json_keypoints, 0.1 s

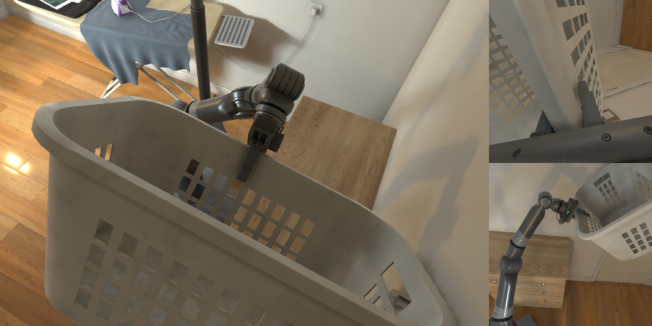R 697 59 1500, 67 -64 -37, -38 14 -92, 25. Camera 1045 -76 2101, -52 20 -83, 32 95 3
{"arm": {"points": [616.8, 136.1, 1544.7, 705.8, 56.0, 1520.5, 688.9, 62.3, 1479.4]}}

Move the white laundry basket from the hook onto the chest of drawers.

{"arm": {"points": [604.1, 126.8, 1539.0, 689.9, 47.6, 1509.4, 683.3, 50.0, 1490.7]}}
